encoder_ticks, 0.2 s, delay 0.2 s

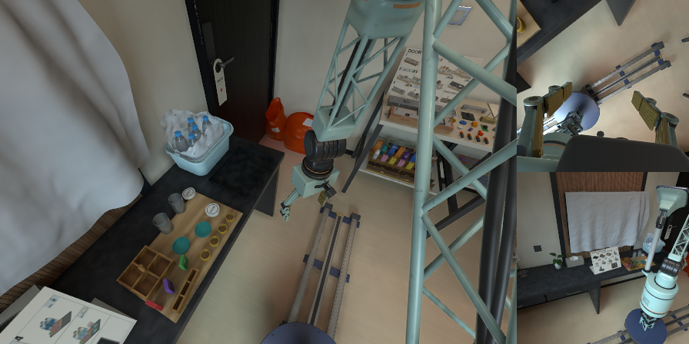R joints -31 36 135 -6 8 -14, 492 273 122, 1 -1 -100, 78 -63 1, 150. Torso joints 124. Base. Camera 49 245 820, 58 30 -76, 46 -89 0
1695,2461,3585,1983,2144,1887,150,124,0,0,2048

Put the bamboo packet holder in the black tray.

1626,2464,3585,2060,2142,1774,150,124,0,0,2048
